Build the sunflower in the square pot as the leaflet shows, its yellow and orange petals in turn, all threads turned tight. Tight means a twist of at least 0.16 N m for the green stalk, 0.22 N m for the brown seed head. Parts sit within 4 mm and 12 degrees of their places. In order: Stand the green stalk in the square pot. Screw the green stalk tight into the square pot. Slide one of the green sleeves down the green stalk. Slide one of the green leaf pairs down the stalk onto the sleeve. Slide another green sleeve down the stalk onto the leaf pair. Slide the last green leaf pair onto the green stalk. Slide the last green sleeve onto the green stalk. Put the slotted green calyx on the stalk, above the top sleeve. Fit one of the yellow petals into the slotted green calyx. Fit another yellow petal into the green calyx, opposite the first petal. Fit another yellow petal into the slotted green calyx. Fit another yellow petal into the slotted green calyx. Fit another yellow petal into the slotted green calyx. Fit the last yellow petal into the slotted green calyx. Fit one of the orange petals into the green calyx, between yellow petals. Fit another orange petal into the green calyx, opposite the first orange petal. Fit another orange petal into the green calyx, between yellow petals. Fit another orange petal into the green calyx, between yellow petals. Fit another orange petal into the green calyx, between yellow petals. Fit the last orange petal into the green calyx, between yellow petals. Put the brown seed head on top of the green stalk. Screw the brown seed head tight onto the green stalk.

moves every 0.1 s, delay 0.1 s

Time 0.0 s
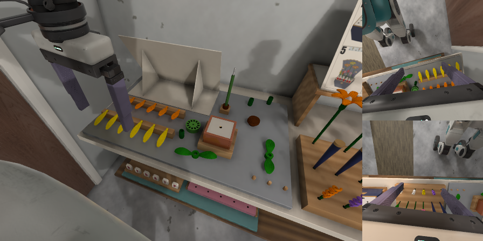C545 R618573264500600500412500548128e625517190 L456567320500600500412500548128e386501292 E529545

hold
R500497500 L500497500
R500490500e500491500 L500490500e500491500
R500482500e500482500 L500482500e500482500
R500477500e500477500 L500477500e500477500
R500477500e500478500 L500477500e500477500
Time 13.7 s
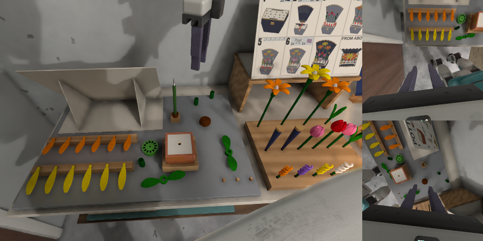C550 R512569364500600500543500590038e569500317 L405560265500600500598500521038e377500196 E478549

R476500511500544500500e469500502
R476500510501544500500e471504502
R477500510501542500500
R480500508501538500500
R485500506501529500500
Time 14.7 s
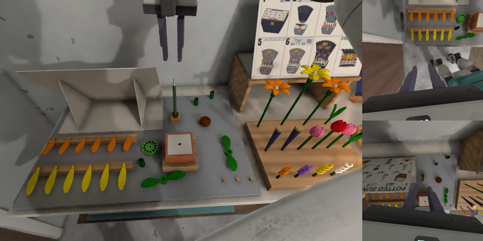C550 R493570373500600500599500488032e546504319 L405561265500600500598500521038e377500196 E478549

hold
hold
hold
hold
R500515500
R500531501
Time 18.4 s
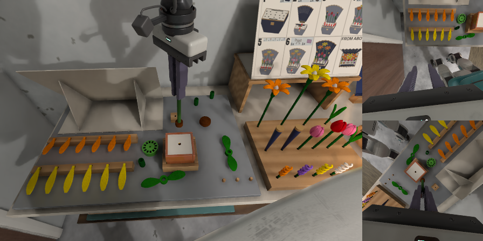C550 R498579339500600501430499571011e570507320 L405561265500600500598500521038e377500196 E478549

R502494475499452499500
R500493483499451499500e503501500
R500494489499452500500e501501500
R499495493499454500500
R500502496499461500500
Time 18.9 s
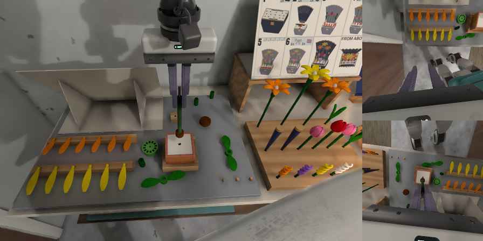C550 R498576329500600500401500488011e573508320 L405561265500600500598500521038e377500196 E478549

R499509498500470500500
R499514499500483500500
R499514499500494500500
R500509499
hold
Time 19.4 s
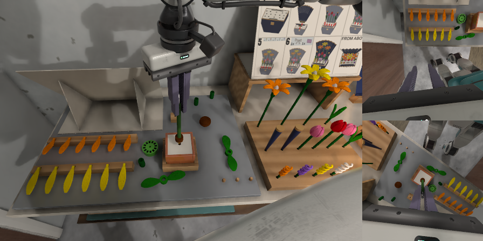C550 R498580328500600500412500452011e573512322 L405560265500600500598500521038e377500196 E478549

hold
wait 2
R500503500
R500506500
R501507500
R500507500
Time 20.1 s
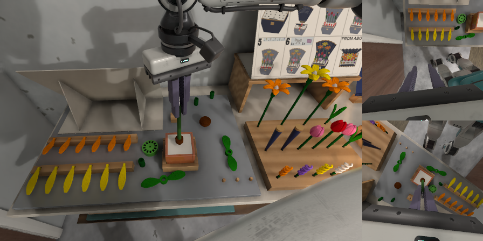C550 R498582327500600500412500453011e573513322 L405561265500600500598500521038e377500196 E478549

R500507500
R500506500
hold
hold
hold
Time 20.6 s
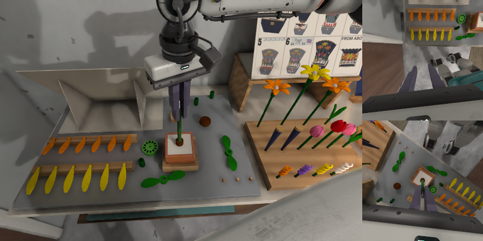C550 R498586327500600500412500453011e573514322 L405561265500600500598500521038e377500196 E478549

R499501500500523500500e498493498
R499501500500547500500
R499501500500555500500
R499501501500555500500
R499501501500556500500e498492498
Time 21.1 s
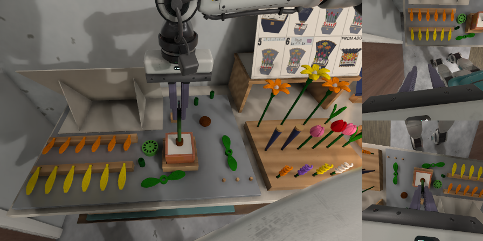C550 R498585327500600500400500506011e573512322 L405560265500600500598500521038e377500196 E478549

R499501501500556500500
R499501501500556500500e498490497
R499501501500556500500
R499501502500556500500
R500501502500556500500e498490496
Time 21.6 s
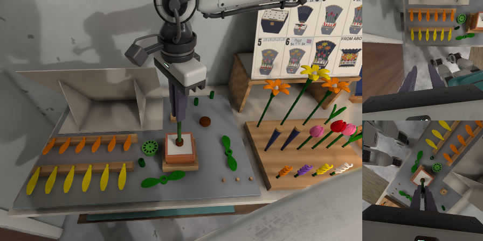C550 R497586328500600500456500590011e571507320 L405561265500600500598500521038e377500196 E478549

R500501502500556500500
R500501501500556500500
R500501501500556500500e497488495
R500501501500556500500
R501501501500556500500
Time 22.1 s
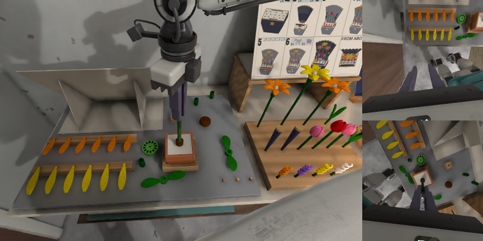C550 R498586328500600500556500583011e570502318 L405561265500600500598500521038e377500196 E478549

R501501501500556500500
R501501501500556500500e495486493
R501501501500556500500
R501501501500555500500
R501501500500555500500e498495497
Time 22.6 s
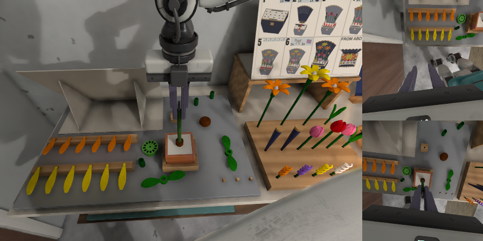C550 R498586328500600500600500492011e568495315 L405561265500600500598500521038e377500196 E478549

R501501500500556500500
R501501500500556500500e500500500
R500501500500556500500
R500501500500552500500
R500501500500533500500
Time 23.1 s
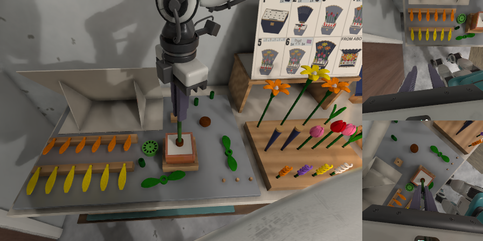C550 R498586328500600500552500414011e567492313 L405561265500600500598500521038e377500196 E478549

hold
hold
hold
R500500500500500500500
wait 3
R500500500500500500510
R500500500500500500508
hold
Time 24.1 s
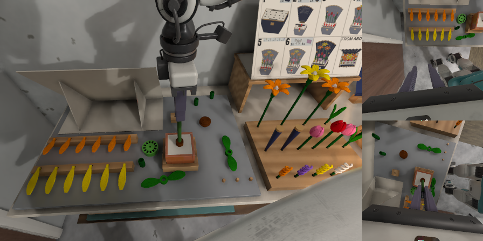C550 R498586328500600500514500401011e566490312 L405561265500600500598500521038e377500196 E478549

hold
R500500500500491500500
R500501501500469500500
R500501501500451500500
R499501501500445500500
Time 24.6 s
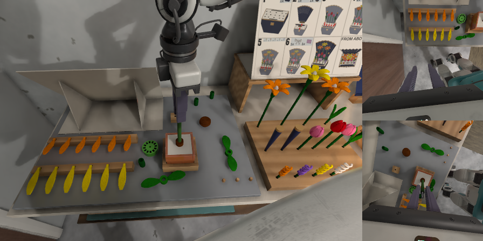C550 R498586328500600500534500406019e567492313 L405561265500600500598500521038e377500196 E478549

R499500500500444500500
R499500500500444500500e504511506
R500500501501445500500
R499500500500445500500
R499500500500444500500
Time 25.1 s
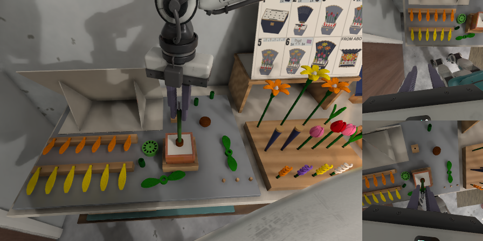C550 R498586328500600500598500482019e570499317 L405561265500600500598500521038e377500196 E478549

R499500500500444500500e503510504
R500500499500444500500
R500500499500444500500
R500500500500444500500e502508503
R500501500500445500500
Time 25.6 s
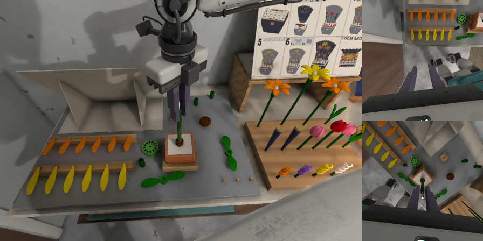C550 R498586328500600500564500577019e571506320 L405561265500600500598500521038e377500196 E478549

R500500500500445500500
R500500499500444500500
R500500499500444500500e501508503
R500500499500444500500
R500500500500444500500
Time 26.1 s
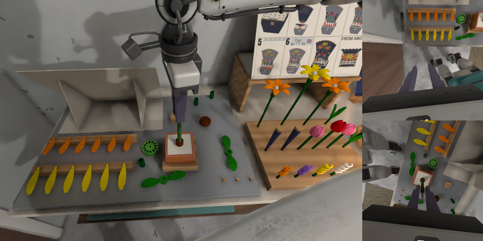C550 R498586328500600500465500594019e572510321 L405561265500600500598500521038e377500196 E478549

R500501500500444500500e500506502
R501501500500445499500
R501500500500445499500
R500500500500444500500
R500500500500444500500e500505501
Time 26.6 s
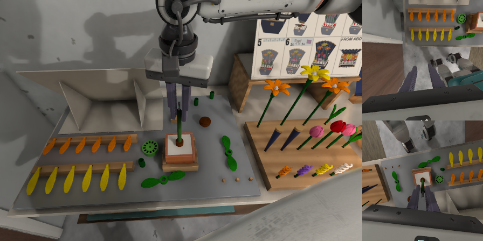C550 R498586328500600500401500516019e573515323 L405561265500600500598500521038e377500196 E478549

R500500500500444500500
R500500500500444500500
R500500500500444499500
R500500501500444499500e499502501
R500500500500453500482
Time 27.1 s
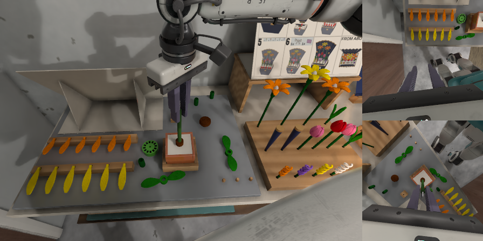C550 R498586328500600500438500422019e573519323 L405561265500600500598500521038e377500196 E478549

R500499500500475500500
R500500500500493500500
hold
hold
hold
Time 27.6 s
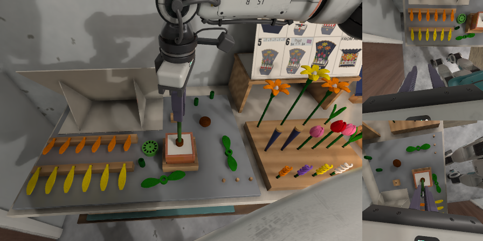C550 R498586328500600500477500403011e573519324 L405561265500600500598500521038e377500196 E478549

R500500500500509500500
R500500500500530500500
R500500500500548500500
R500500500500555500500e500492498
R500500500500556500500
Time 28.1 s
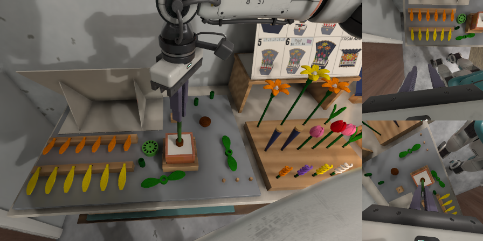C550 R498586328500600500440500420011e573518323 L405561265500600500598500521038e377500196 E478549

R500500500500556500500
R500500500500556500500
R500500500500556500500e499492498
R500500500500555500500
R500500500500555500500
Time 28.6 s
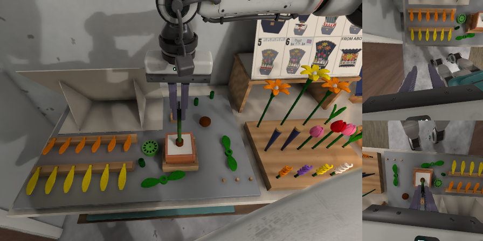C550 R498586328500600500401500513011e573515322 L405561265500600500598500521038e377500196 E478549

R500500500500556500500e498493498
R500500500500556500500
R500500500500556500500
R500500500500556500500e499490497
R500500500500556500500
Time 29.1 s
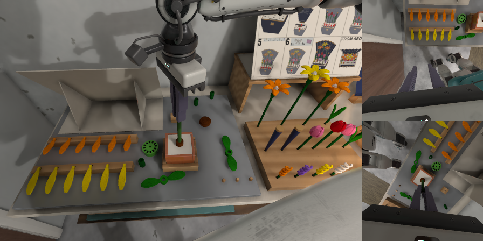C550 R498586328500600500462500592011e573511321 L405561265500600500598500521038e377500196 E478549

R500500500500556500500
R500500500500556500500e498490496
R500500500500556500500
R500500500500556500500
R500500500500556500500
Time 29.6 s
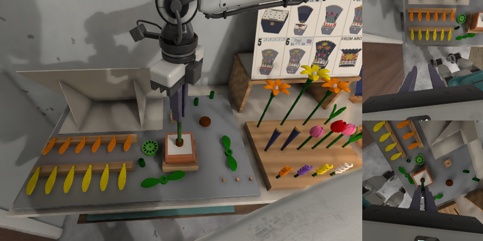C550 R498586328500600500562500579011e572506319 L405561265500600500598500521038e377500196 E478549

R500500500500556500500e496488495
R500500500500555500500
R500500500500555500500
R500500500500556500500e495487494
R500500500500556500500
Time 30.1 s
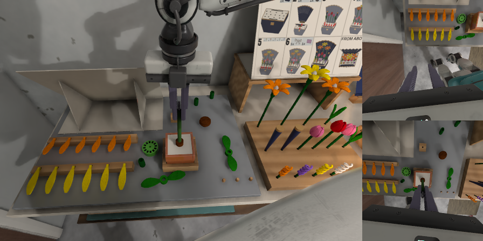C550 R498586328500600500599500486011e570500317 L405561265500600500598500521038e377500196 E478549

R500500500500556500500
R500500500500556500500
R500500500500556500500
R500500500500547500500e493487492
R500500500500525500500
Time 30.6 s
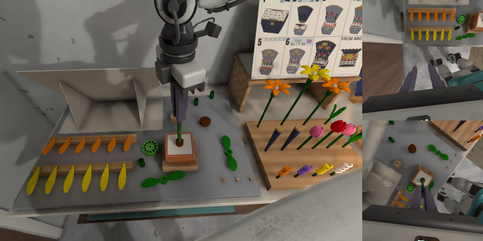C550 R498586328500600500536500407011e567493314 L405561265500600500598500521038e377500196 E478549

R500500500500508500500
R500500501500501500500
hold
R500500500500500500510
R500500500500500500508
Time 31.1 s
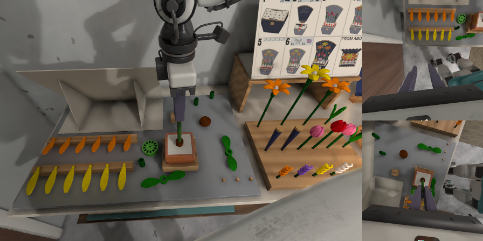C550 R498586328500600500514500401011e566491312 L405561265500600500598500521038e377500196 E478549

hold
hold
hold
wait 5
R500500500500491500500
R500500500500469500500
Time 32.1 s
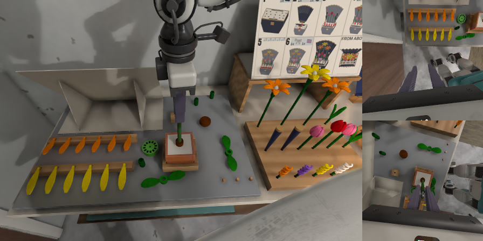C550 R498586328500600500514500401019e566491312 L405561265500600500598500521038e377500196 E478549

R500500500500452500500
R500500500500446500500
R500500500500444500500
R500500500500444500500e505511506
R500501500500444500500
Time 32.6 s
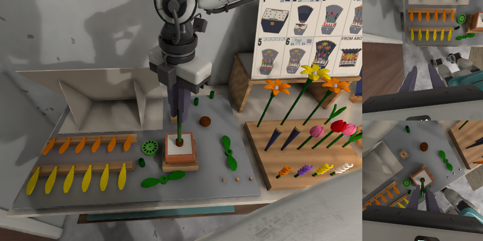C550 R498586328500600500583500444019e569497316 L405561265500600500598500521038e377500196 E478549

R500500500500444500500
R500500500500444500500
R500500500500444500500e503509504
R500500500500445500500
R500500500500445500500
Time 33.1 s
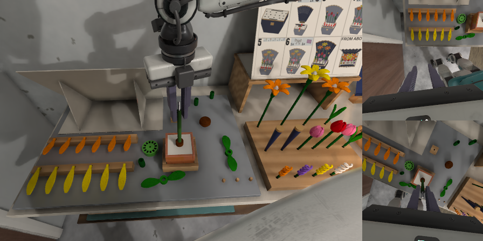C550 R498586328500600500590500544019e571504319 L405561265500600500598500521038e377500196 E478549

R500501500500444500500e503509503
R500500500500444500500
R500500500500444500500
R500500500500444500500
R500500500499444500500e502506502
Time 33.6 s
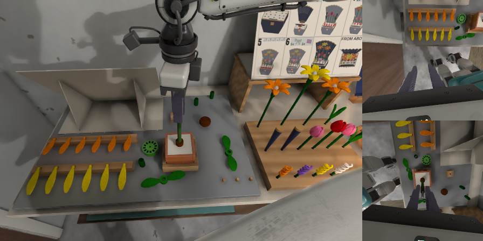C550 R498586328500600500506500600019e572509321 L405561265500600500598500521038e377500196 E478549

R500500500499445500500
R500500500500445500500
R500500500500444500500
R500500500500444500500e500506502
R500500500500444500500
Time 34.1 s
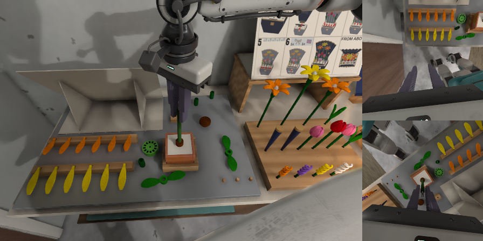C550 R498586328500600500416500555019e573514322 L405561265500600500598500521038e377500196 E478549

R500500500500444500500
R500501500500444500500e499507502
R500500500500444500500
R500500500501444500500
R500500500501445500500e500504501
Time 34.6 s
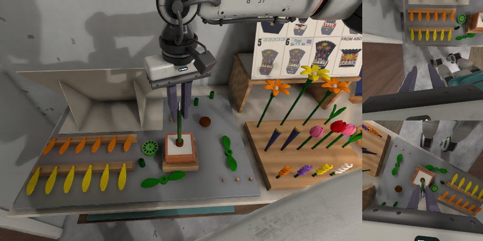C550 R498587328500600499411500454019e573517323 L405561265500600500598500521038e377500196 E478549

R500500500500445500500
R500500500500453500481
R500500500500474500500
hold
hold
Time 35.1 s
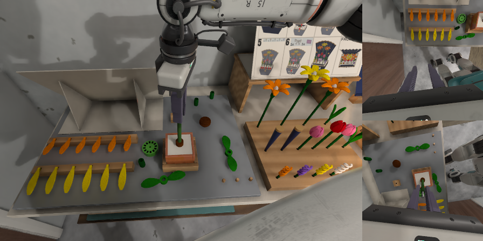C550 R498587328500600500476500403019e573520324 L405561265500600500598500521038e377500196 E478549

hold
hold
R500500500500509500500
R500500500500530500500e498495499
R500500500500548500500
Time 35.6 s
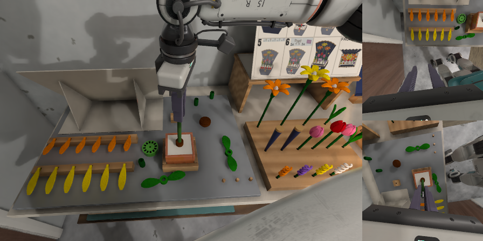C550 R498587328500600500472500404011e573520324 L405561265500600500598500521038e377500196 E478549

R500500500500555500500
R500500501500556500500e499492498
R500500501500556500500
R500500500500556500500
R500500500500556500500e499492498
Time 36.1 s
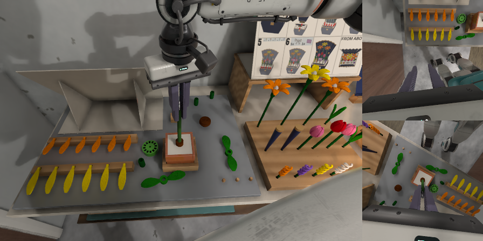C550 R498586328500600500404500471011e573516323 L405561265500600500598500521038e377500196 E478549

R500500500500556500500
R500500500500556500500
R500500500500556500500
R500500501500556500500e500490497
R500500500500555500500
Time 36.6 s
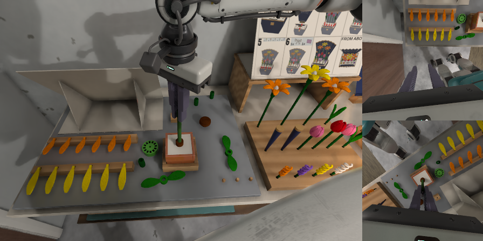C550 R498586328500600500428500569011e573513322 L405561265500600500598500521038e377500196 E478549

R500500500500555500500
R500500500500556500500
R500500500500556500500e499491497
R500500500500556500500
R500500500500556500500
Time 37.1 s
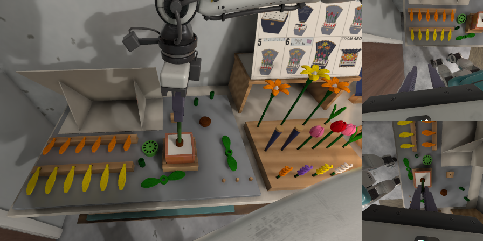C550 R498587328500600500524500597011e572508320 L405561265500600500598500521038e377500196 E478549

R500500500500556500500e498490496
R500500500500556500500
R500500500500556500500e498488495
R500500500500556500500
R500500500500556500500
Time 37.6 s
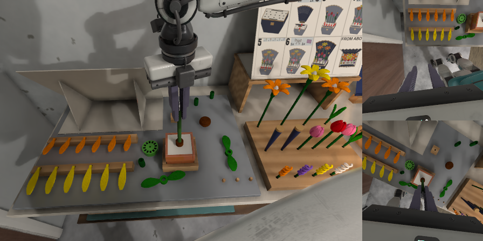C550 R498587328500600500596500527011e571503318 L405561265500600500598500521038e377500196 E478549

R500500500500555500500
R500500500500555500500e494486493
R500500500500556500500
R500500500500556500500
R500500500500556500500
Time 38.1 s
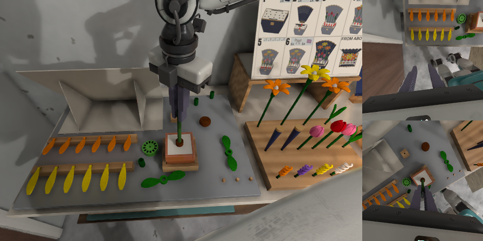C550 R498586328500600500571500430011e569496315 L405561265500600500598500521038e377500196 E478549

R500500500500547500500
R500500500500526499500
hold
hold
R500500500500500500510
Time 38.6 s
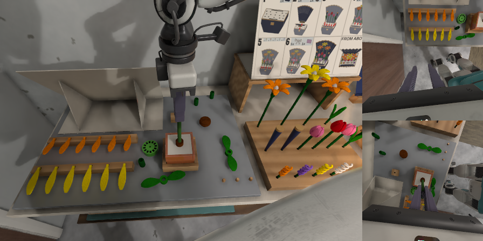C550 R498586328500600500514500401011e567492313 L405561265500600500598500521038e377500196 E478549

R500500500500500500508
hold
hold
hold
hold
R500500500500498500500
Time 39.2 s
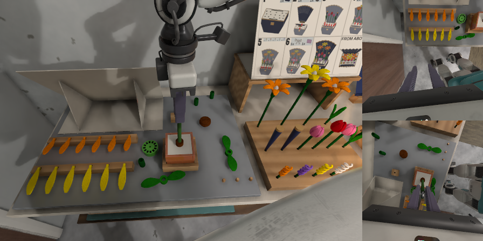C550 R498586328500600500514500401019e567492313 L405561265500600500598500521038e377500196 E478549

R500500500500481500500
R500500500500459500500
R500501501500447500500
R500501501500444500500e504510506
R500500500500444500500
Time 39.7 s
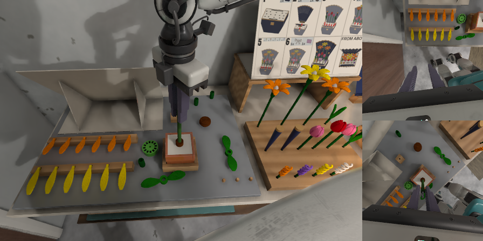C550 R498587328500600500569500428019e568496315 L405561265500600500598500521038e377500196 E478549

R500500500500444500500
R500500500500445500500
R500500500500445500500
R500500500500444500500e504510504
R500500500500444500500
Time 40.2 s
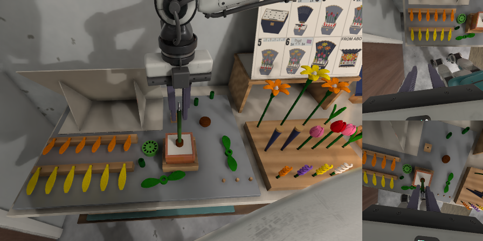C550 R498587328500600500597500524019e570503318 L405561265500600500598500521038e377500196 E478549

R500500500500444500500
R500500500500444500500e503508503
R500500500500444501500
R500500499500445500500
R500500500500445500500
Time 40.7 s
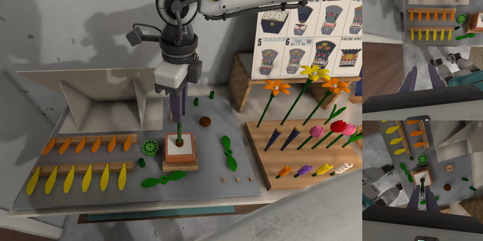C550 R498587328500600500527500596019e572508320 L405561265500600500598500521038e377500196 E478549

R500500500500444500500e501507502
R500500500500444500500
R500500500500444500500
R500501500500444500500e501506502
R500501500500444499500
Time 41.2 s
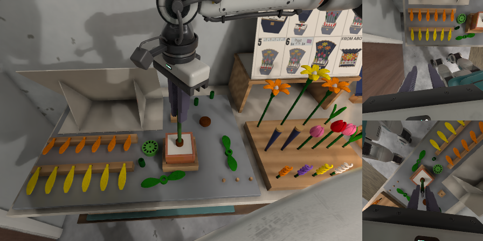C550 R498586328500600500437500578019e573513322 L405561265500600500598500521038e377500196 E478549

R500500500500444499500
R500500500500445500500
R500500500500445500500e502505501
R500500500500444500500
R500500500500444500500
